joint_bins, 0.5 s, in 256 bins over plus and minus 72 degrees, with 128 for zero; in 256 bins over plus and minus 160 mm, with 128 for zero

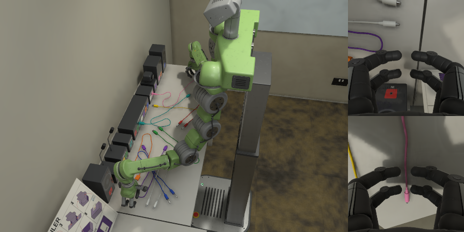R joints 62 9 33 51 143 114 107, 302 -615 873, 0 0 -100, 89 -45 0, 15, tips 19 -15 131, 18 15 130, -18 15 131, -18 -16 131. L joints 41 4 23 83 126 141 -5, 398 470 924, 0 0 -100, -1 100 0, 14, tips 18 15 131, 18 -15 130, -18 -15 131, -18 15 131. Torso joints 825. Base. Camera -36 1173 2249, 20 -69 -70, -97 -24 -4

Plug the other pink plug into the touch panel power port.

130 133 124 124 130 124 127 30 128 128 128 128 128 128 128 128 128 128 128 128 128 128 128 128 128 128 128 30 128 128 128 128 128 128 128 128 128 128 128 128 128 128 128 128
